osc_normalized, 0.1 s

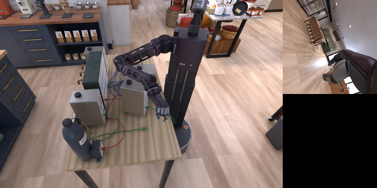R 571 -103 1218, 59 8 -80, 49 76 44, 16, tips 12 20 104, 13 59 105, 5 37 62, -9 34 55, -18 33 50. Base. Camera 1018 -96 1830, -68 -16 -71, -23 97 0

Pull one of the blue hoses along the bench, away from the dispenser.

[0.000, 0.000, 0.000, 0.000, 0.000, 0.000, 0.60, 0.000, 0.000, 0.000, 0.000, 0.000, 0.000, 0.000, 0.000, 0.000, 0.000, 0.000, 0.000, 0.000, 0.000, 0.000, -0.189, -0.069, -0.031]
